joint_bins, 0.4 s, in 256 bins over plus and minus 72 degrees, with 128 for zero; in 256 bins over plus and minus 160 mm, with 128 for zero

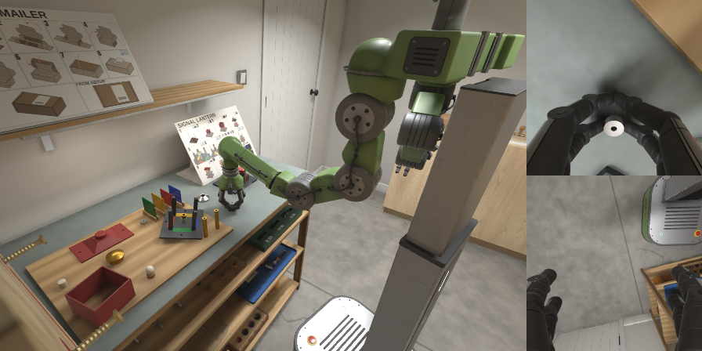R joints 73 -60 94 76 123 144 -40, 164 -463 89, 0 0 -100, 0 100 0, 126, tips 18 -74 147, 18 74 147, -18 74 147, -18 -74 147. L joints 15 -5 50 64 131 136 -13, 505 300 15, 3 -3 -100, 62 79 0, 0, tips 19 6 146, 18 -7 146, -18 -18 147, -18 18 147. Torso joints 742. Base. Camera -237 794 635, 66 -58 -48, -65 -76 3

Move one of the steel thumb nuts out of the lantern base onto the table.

128 128 128 128 128 128 128 255 128 128 128 128 128 128 128 128 128 128 128 128 128 128 128 128 128 128 128 233 128 174 128 128 77 125 128 90 128 128 166 128 128 128 128 128
